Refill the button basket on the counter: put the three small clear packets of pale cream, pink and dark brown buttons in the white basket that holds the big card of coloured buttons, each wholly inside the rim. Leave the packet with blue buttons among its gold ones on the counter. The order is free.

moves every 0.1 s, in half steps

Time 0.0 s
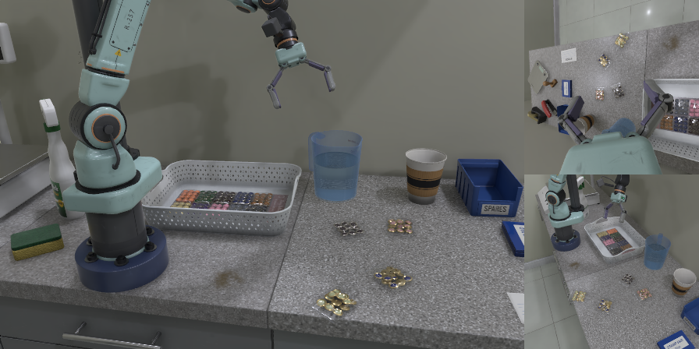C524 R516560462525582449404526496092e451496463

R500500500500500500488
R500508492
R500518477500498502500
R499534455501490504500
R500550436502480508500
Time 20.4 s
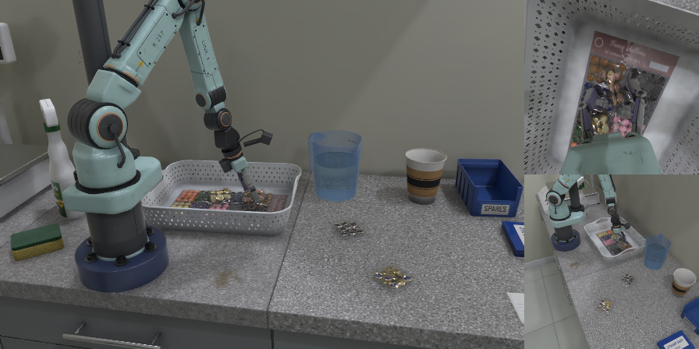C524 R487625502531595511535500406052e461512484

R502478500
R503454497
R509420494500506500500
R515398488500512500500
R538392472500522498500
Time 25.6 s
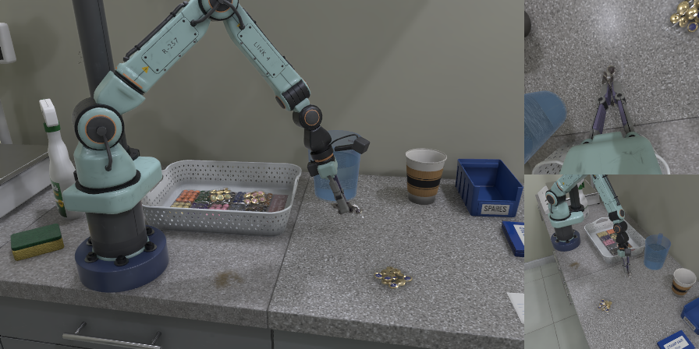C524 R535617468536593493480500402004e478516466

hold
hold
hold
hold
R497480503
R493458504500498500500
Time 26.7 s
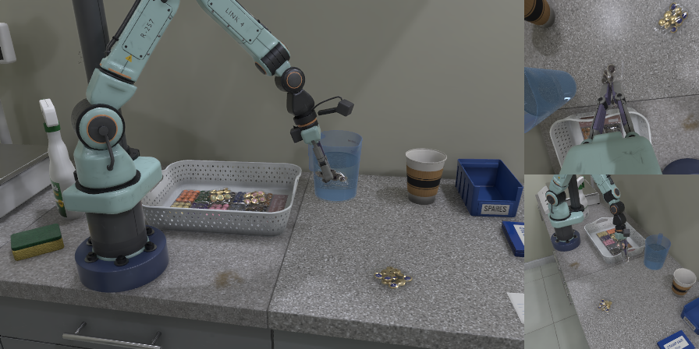C524 R527600470535593495487500401004e463501462

R379476545501478504500
R373498546499478504500
R373516546499480504500
R383542542499480504500
R398566536501480504500
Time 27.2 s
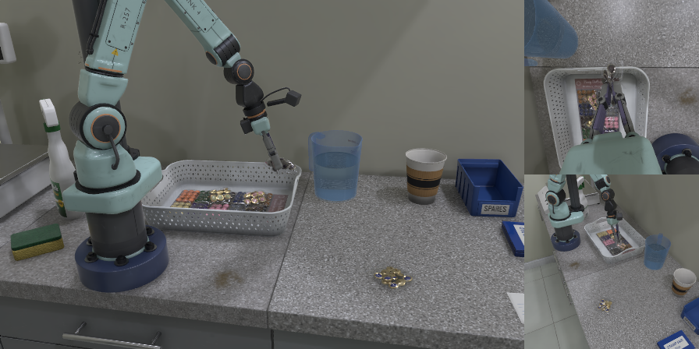C524 R499598481533594501504499400004e449495461

R424594525501480504500
R451612517501480504500
R473612509
R487598505500492502500
R492574502
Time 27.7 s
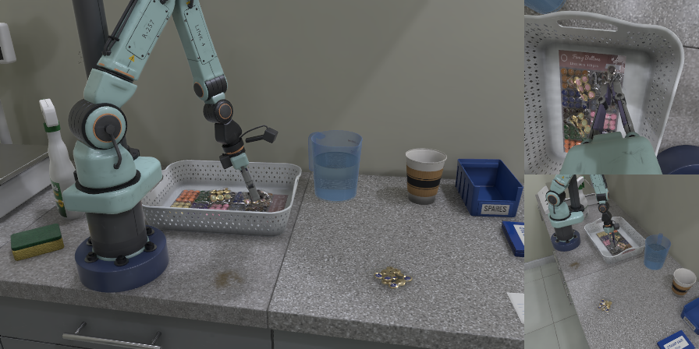C524 R489619484531595505516500401004e461505474

R496552501500498500540
R498528500500500500540
R500512500500500500540
R500502500500500500536
hold
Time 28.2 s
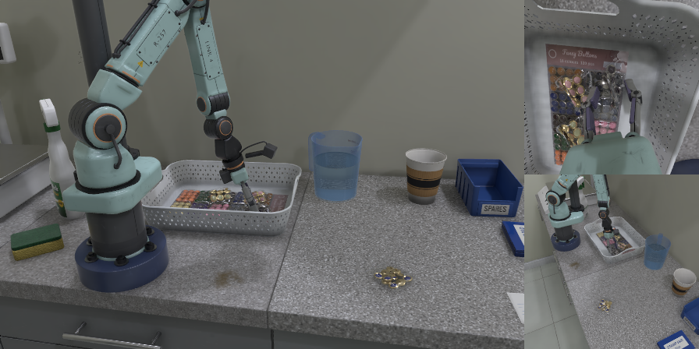C524 R488625485531595505516500401051e465511478

hold
hold
hold
R500482500
R500462500500500500540
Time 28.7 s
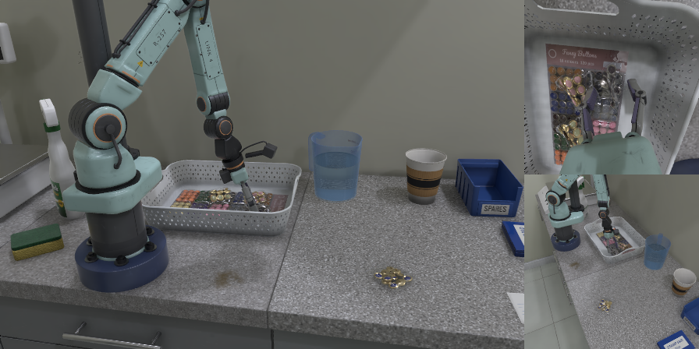C524 R488625485531595505516500401052e465510477

R500430500
R500408500
R500390500
R500388500
R500404500
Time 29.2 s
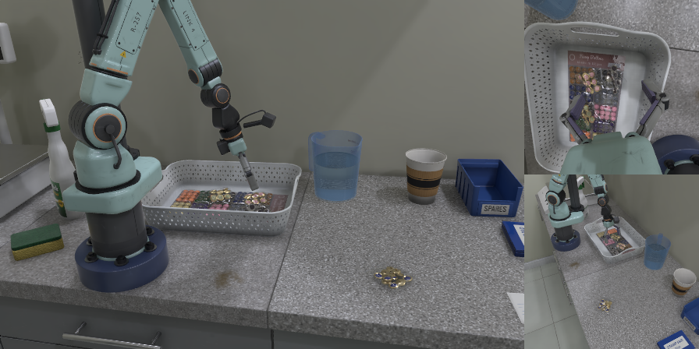C524 R488606485531595505516500401092e451497465

R500428500
R500458500
R500480500
hold
hold
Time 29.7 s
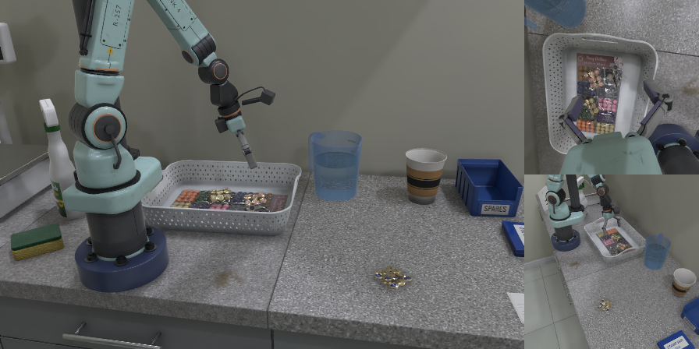C524 R488597485531595505516500401092e444492459

hold
hold
hold
hold
hold
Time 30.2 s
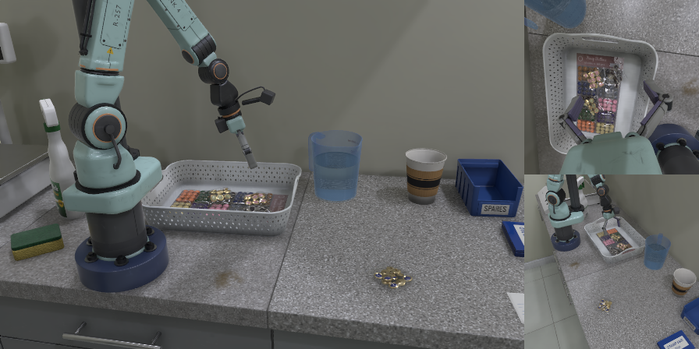C524 R488597485531595505516500401092e444492459

hold
hold
hold
hold
hold
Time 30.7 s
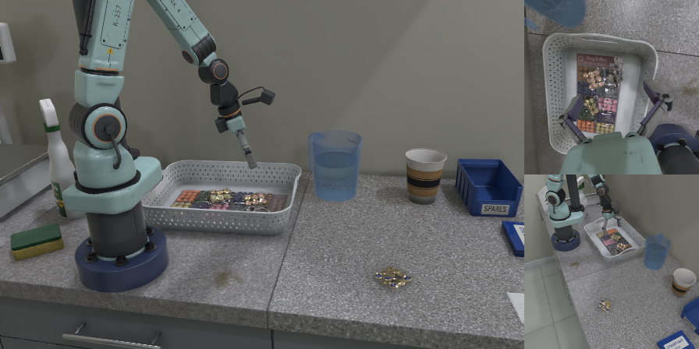C524 R488597485531595505516500401092e444492459

hold
hold
hold
hold
hold
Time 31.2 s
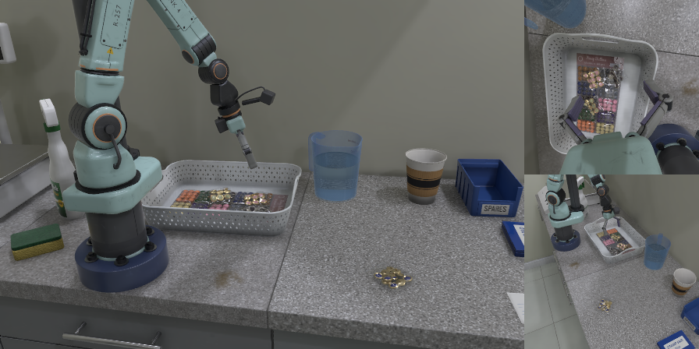C524 R488597485531595505516500401092e444492459

done
